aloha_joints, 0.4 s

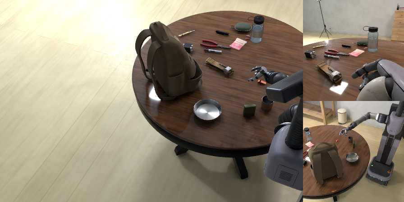R joints 115 138 61 119 31 36 -72, 333 -547 925, 79 7 -61, 10 -100 1, 41, tips 13 3 105, 13 76 106, 5 37 62, -9 34 56. Torso joints 760. Camera 96 790 2268, 37 -55 -75, -89 -45 -11
[2.003, 2.411, 1.064, 2.076, 0.544, 0.626, -1.250, 0.50, 0.013, 0.003, 0.105, 0.013, 0.076, 0.106, 0.005, 0.037, 0.062, -0.009, 0.034, 0.056, 0.760]

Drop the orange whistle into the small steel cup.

[1.845, 2.341, 1.016, 1.724, 0.689, 0.336, -1.363, 0.50, 0.013, 0.003, 0.105, 0.013, 0.076, 0.106, 0.005, 0.036, 0.062, -0.009, 0.034, 0.056, 0.760]
